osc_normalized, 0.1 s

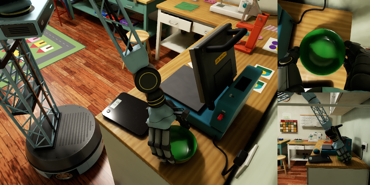R 682 -608 49, 35 -35 -87, -70 -71 1, 146, tips 0 -90 175, 30 73 178, 0 80 178, -30 71 178. Camera 504 -961 668, 9 71 -70, 99 -14 -1

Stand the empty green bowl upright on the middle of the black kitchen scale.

[0.002, -0.002, 0.003, 0.000, 0.000, 0.000, -0.64, 0.000, 0.040, 0.008, 0.000, -0.017, 0.000, 0.000, -0.023, 0.000, 0.000, -0.020, 0.000]
